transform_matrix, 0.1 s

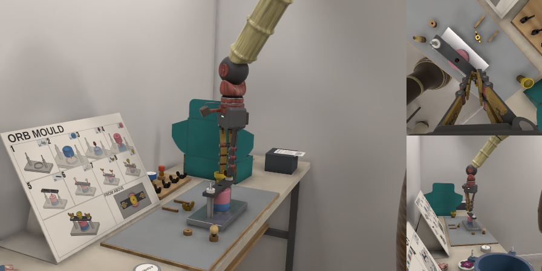R 689 92 951, 0 0 -100, 97 -25 0, 15. Camera -197 811 1259, 80 -57 -19, -57 -82 4
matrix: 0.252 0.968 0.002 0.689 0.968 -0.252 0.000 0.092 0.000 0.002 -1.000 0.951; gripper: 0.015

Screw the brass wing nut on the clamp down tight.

matrix: 0.389 0.921 0.000 0.689 0.921 -0.389 -0.001 0.092 -0.001 0.001 -1.000 0.951; gripper: 0.009
